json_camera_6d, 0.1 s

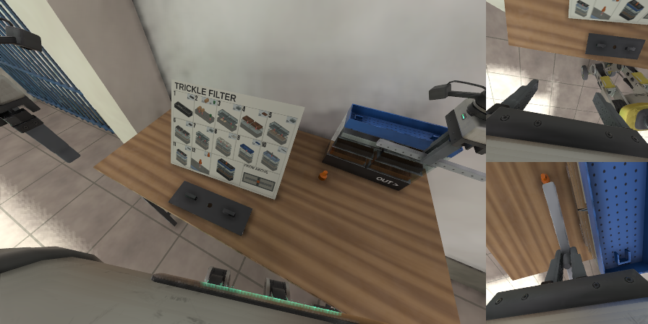R 459 -14 398, 0 62 79, 53 -67 52, 15. L -346 -36 293, 0 62 79, 86 40 -31, 106. Base. Head 10 52. Camera 511, 0 -62 -79
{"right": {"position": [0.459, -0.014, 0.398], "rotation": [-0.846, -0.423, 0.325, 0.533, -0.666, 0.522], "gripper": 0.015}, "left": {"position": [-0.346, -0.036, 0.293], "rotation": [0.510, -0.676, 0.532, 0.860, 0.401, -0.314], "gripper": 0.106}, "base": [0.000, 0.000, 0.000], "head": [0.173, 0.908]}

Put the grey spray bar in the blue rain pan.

{"right": {"position": [0.457, -0.056, 0.389], "rotation": [-0.855, -0.411, 0.316, 0.518, -0.673, 0.528], "gripper": 0.000}, "left": {"position": [-0.346, -0.036, 0.293], "rotation": [0.510, -0.676, 0.532, 0.860, 0.401, -0.315], "gripper": 0.106}, "base": [0.000, 0.000, 0.000], "head": [0.172, 0.908]}
